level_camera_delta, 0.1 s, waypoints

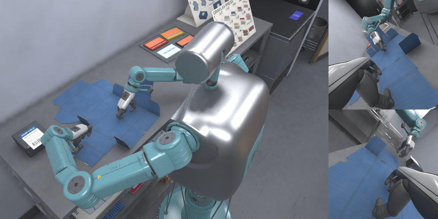R -171 1027 916, 0 100 0, -68 0 -74, 28, tips 16 17 107, 16 77 108, 6 43 74. L -335 994 723, 5 99 11, -38 12 -92, 29, tips 16 -17 107, 16 -77 108, 6 -44 74. Base. Camera 1040, 1 73 68, 100 -2 0

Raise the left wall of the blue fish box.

R501531499500500500499t500500500i500500500m500500500 L470526459500500500501t500500500i500500500m500500500 B500500500
